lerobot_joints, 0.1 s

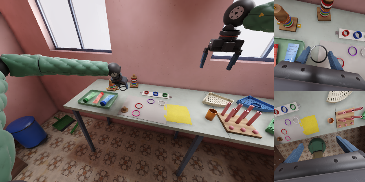R joints 121 49 -99 106 -67 98 -123, 710 -236 375, 0 0 -100, 0 -100 0, 110. L joints 113 59 -117 117 71 -61 -121, 785 299 137, 50 -5 -87, -9 -100 0, 59. Torso joints 563. Base. Camera 147 22 543, 81 21 -55, 25 -97 0
{"right_j1.pos": 120.7, "right_j2.pos": 49.2, "right_j3.pos": -99.2, "right_j4.pos": 105.8, "right_j5.pos": -67.3, "right_j6.pos": 98.1, "right_j7.pos": -123.3, "right_grip.pos": 100, "left_j1.pos": 112.8, "left_j2.pos": 58.9, "left_j3.pos": -116.7, "left_j4.pos": 117.3, "left_j5.pos": 70.9, "left_j6.pos": -60.7, "left_j7.pos": -120.8, "left_grip.pos": 54, "t1.pos": 563.1, "forward.pos": 0.0, "left.pos": 0.0, "turn_left.pos": 0.0}

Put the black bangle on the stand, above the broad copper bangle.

{"right_j1.pos": 120.7, "right_j2.pos": 49.2, "right_j3.pos": -99.2, "right_j4.pos": 105.8, "right_j5.pos": -67.3, "right_j6.pos": 98.1, "right_j7.pos": -123.3, "right_grip.pos": 100, "left_j1.pos": 112.6, "left_j2.pos": 60.0, "left_j3.pos": -116.4, "left_j4.pos": 110.2, "left_j5.pos": 74.5, "left_j6.pos": -59.0, "left_j7.pos": -128.8, "left_grip.pos": 51, "t1.pos": 563.3, "forward.pos": 0.0, "left.pos": 0.0, "turn_left.pos": 0.0}
